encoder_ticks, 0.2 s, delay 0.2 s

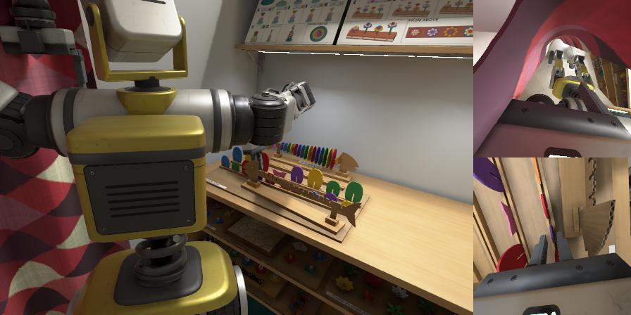R joints 94 42 -123 68 -79 78 164, 487 -368 72, -21 -16 -96, -62 78 0, 20. L joints 17 133 36 130 157 -94 52, 186 212 433, 0 0 -100, 0 -100 0, 110. Torso joints 441. Base. Camera -441 -54 520, 90 -21 -38, -21 -98 3
3117,2530,646,2826,1145,2932,3918,20,2245,3562,2463,3531,3837,974,2637,110,441,0,0,2048

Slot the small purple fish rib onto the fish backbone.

3110,2529,646,2824,1143,2924,3916,20,2244,3562,2463,3530,3837,974,2637,110,441,0,0,2048
